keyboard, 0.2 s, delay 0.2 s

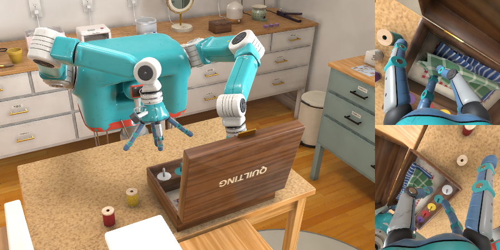R -83 605 937, 12 97 -23, -26 25 93, 28, tips 0 -21 123, 93 0 111, 0 21 123, -96 0 108. L 170 712 956, 21 97 -13, 16 -17 -97, 0, tips 0 6 126, 76 0 122, 0 -6 128, -75 0 122. Base. Camera 794, 0 50 87, 100 0 0

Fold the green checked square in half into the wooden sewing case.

L> a4 r8 w4 i2 q1 j1
